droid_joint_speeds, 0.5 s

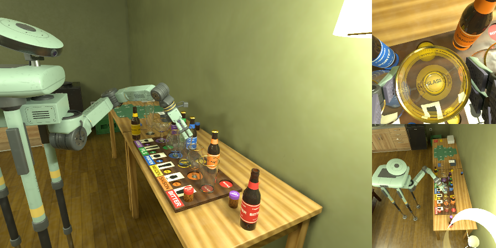R joints -63 105 71 115 93 80 -49, 764 7 206, 53 -4 -85, -11 -99 -2, 80. Torso joints 595. Base. Camera 446 -971 602, 29 90 -33, 95 -30 2

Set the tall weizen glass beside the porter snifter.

[0.00, -0.02, 0.03, 0.02, 0.03, -0.02, -0.01, 0.42, 0.000, 0.000, 0.000, 0.000]
